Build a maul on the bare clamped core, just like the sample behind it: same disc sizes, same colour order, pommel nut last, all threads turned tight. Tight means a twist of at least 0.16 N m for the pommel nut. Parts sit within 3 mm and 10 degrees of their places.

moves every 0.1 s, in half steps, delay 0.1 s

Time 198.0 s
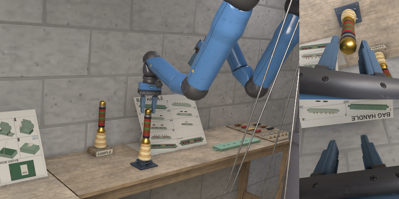C511 R558542693458581541430500429043e620554631 L506593636500600500406500467038e546549568

L500500500500392500500
L500500500500392500500
L500500500500390500500
L500498500500390500500
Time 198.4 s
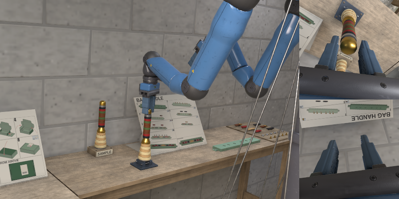C511 R558542693458581541430500429043e620554631 L506593636500600500460500408038e546549568

L500498500500392500500
L500500500500392500500
L500500500500392500500
L500500500502392501500
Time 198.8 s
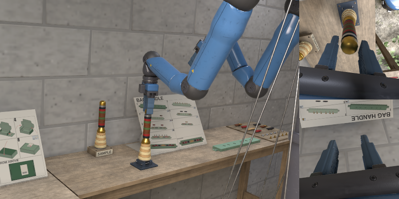C511 R558542693458581541430500429043e620554631 L506593636500600500540499408038e546549569

L501500498500392500500
L501500498500392500500
L500498500499392502500
L500498500499392502500
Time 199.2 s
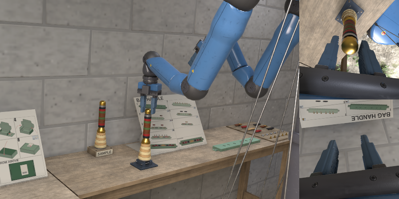C511 R558542693458581541430500429043e620554631 L506593636500600500594500467038e546549568

L500498500500398500500
L500500500500436500500
L500500500500478500500
hold
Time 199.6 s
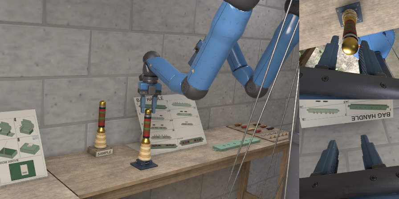C511 R558542693458581541430500429043e620554631 L506593636500600499597500526038e546549569

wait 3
L502500501
hold
L502500499
hold
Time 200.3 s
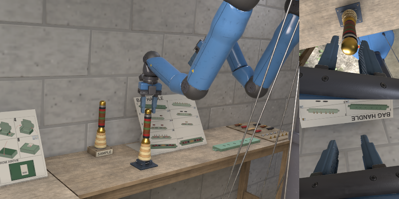C511 R558542693458581541430500429043e620554631 L506593636500600499597500525038e546549569

hold
L500498500500500500485
hold
hold
hold
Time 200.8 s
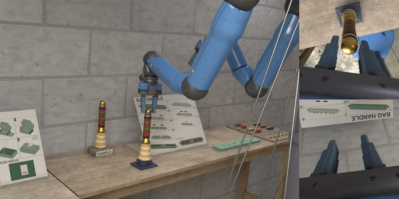C511 R558542693458581541430500429043e620554631 L506593636500600499597500525037e546549568

hold
hold
L500500500500508500500
L500500500500546500500
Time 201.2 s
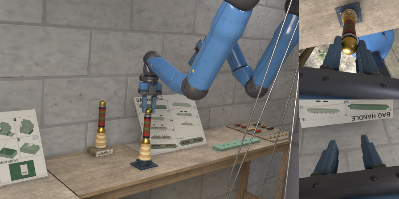C511 R558542693458581541430500429043e620554631 L507593636500600499597500525029e546549568

L500500500500586500500
L500500500500604500500
L500500500500608500500
L500500500500608500500
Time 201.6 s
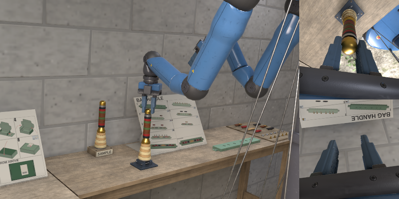C511 R558542693458581541430500429043e620554631 L506593636500600500593500462029e546549568

L500500500500608500500
L500500500500608500500
L500500500500608500500
L500500500500608500500
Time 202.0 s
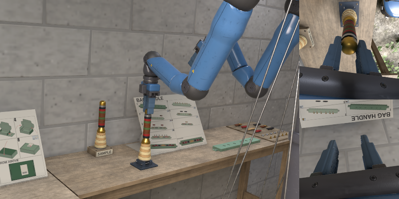C511 R558542693458581541430500429043e620554631 L506593636499600500536500407029e546549568

L500500500498610499500
L500500500498610499500
L500500500500608500500
L500500500500608500500
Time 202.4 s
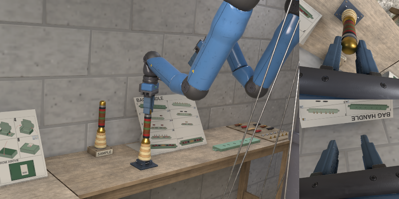C511 R558542693458581541430500429043e620554631 L506593636500600500455500411029e546549568

L500500500498608499500
L500500500498610499500
L500500500500610500500
L500500500500608500500
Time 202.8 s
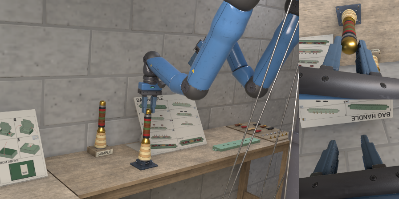C511 R558542693458581541430500429043e620554631 L506593636500600500404500472029e546549568

L500500500500608500500
L500500500500608500500
L500500500500608500500
L500500500500608500500
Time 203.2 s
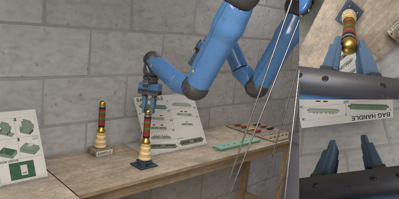C511 R558542693458581541430500429043e620554631 L507593636500600500414500551029e546549568

L500500500500608500500
L500500500500610500500
L500500500500610500500
L500500500500608500500
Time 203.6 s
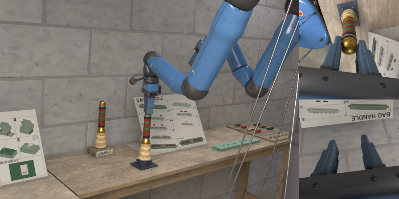C511 R558542693458581541430500429043e620554631 L507593636500600500479500598029e546549568

L500500500500608500500
L500500500500608500500
L500500500500602500500
L500498500500564500500
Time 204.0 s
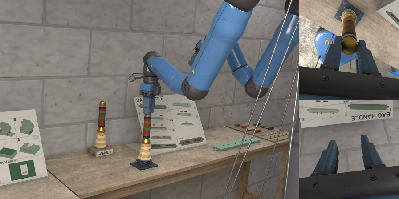C511 R558542693458581541430500429043e620554631 L507593636500600500557500582029e546550568

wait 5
L499498502
hold
hold
L499498502500500500510
